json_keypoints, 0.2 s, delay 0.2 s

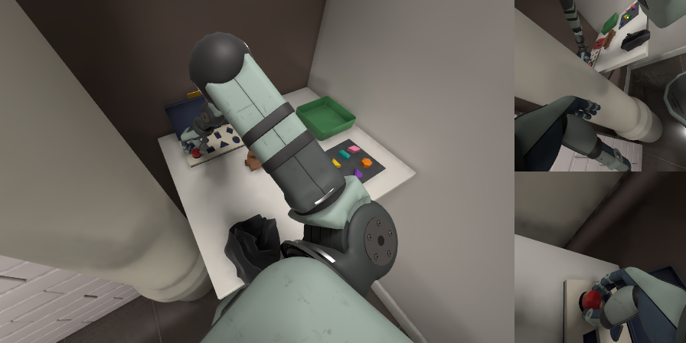R 584 -231 26, 0 1 -100, 89 46 0, 27, tips 12 18 105, 20 57 105, 5 57 105, -9 35 51. L 270 329 164, 1 0 -100, -58 82 -1, 81, tips 13 10 103, 18 -89 104, 3 -90 105, -11 -90 102. Base. Head -46 54. Camera 104 -51 550, 41 -42 -81, -72 -70 0
{"right": {"points": [584.0, -231.3, 146.3, 563.0, -241.3, 26.3, 604.4, -219.8, 26.3], "thumb": [11.9, 17.5, 104.8], "index": [20.2, 57.0, 105.4], "middle": [5.4, 56.6, 105.0], "ring": [-8.6, 34.9, 50.7]}, "left": {"points": [268.8, 329.6, 284.2, 240.6, 370.2, 163.9, 298.7, 288.1, 164.6], "thumb": [12.6, 10.3, 103.3], "index": [17.7, -89.0, 104.3], "middle": [3.4, -89.5, 105.3], "ring": [-10.5, -90.1, 102.1]}, "base": [0.0, 0.0, 0.000], "head": [-0.798, 0.948]}

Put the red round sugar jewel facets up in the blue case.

{"right": {"points": [582.1, -230.9, 146.3, 567.6, -237.6, 26.3, 595.8, -222.9, 26.3], "thumb": [13.7, 24.6, 103.8], "index": [19.8, 53.6, 104.7], "middle": [5.3, 54.1, 104.3], "ring": [-8.6, 34.9, 50.6]}, "left": {"points": [269.0, 329.6, 284.2, 240.8, 370.2, 163.9, 298.8, 288.1, 164.6]}, "base": [-0.2, -0.1, 0.000]}
